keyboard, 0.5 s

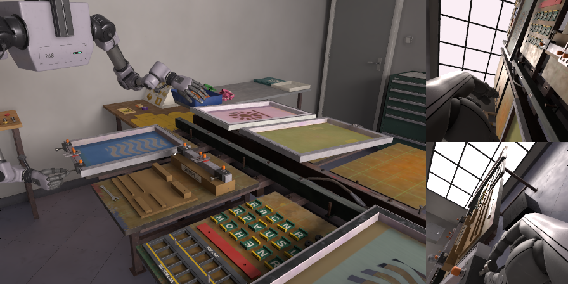R -648 657 1312, 84 -1 55, 54 22 -81, 4, tips 15 33 124, 22 60 125, 5 44 73, -11 40 65, -27 38 59. L -81 386 1521, 65 74 18, -52 26 82, 96, tips 15 12 123, 26 -105 124, 5 -106 125, -16 -106 122, -40 -102 103. Base. Camera 668, 0 36 93, 100 0 0

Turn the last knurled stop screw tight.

R> a1 r1 w3 i29 j19 x4 thumb 0 3 -1 index 0 -3 -1 middle 0 0 -4 ring 0 0 -4 little 0 0 -3
